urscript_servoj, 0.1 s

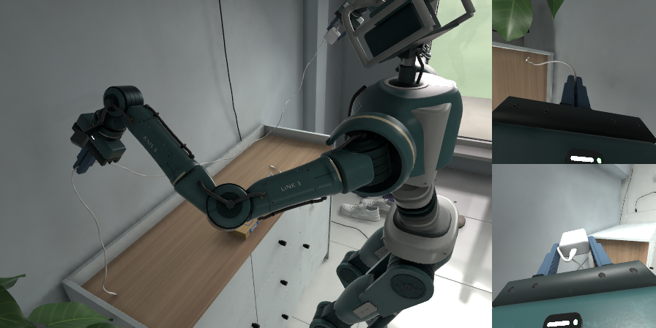R joints 122 84 -80 71 77 -84 -109, 448 -673 504, 69 -22 -69, -72 -10 -69, 53. L joints 77 53 -33 73 42 -91 -92, 609 528 431, 62 31 -72, 78 -11 62, 3. Torso joints 401. Base. Camera -104 895 809, 49 -71 -50, -84 -53 -8
servoj([2.1268, 1.4719, -1.3885, 1.2329, 1.3464, -1.4664, -1.8994]) # right
rq_move(133) # right
servoj([1.3374, 0.9249, -0.5765, 1.2670, 0.7300, -1.5861, -1.6087]) # left
rq_move(249) # left
set_torso([0.401])
set_base([0.000, 0.000, 0.0000])

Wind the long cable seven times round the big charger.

servoj([2.0983, 1.4431, -1.3829, 1.2740, 1.3296, -1.3801, -1.7619]) # right
rq_move(153) # right
servoj([1.3712, 0.9033, -0.5813, 1.2655, 0.7149, -1.6006, -1.5994]) # left
rq_move(246) # left
set_base([0.000, 0.000, -0.0001])
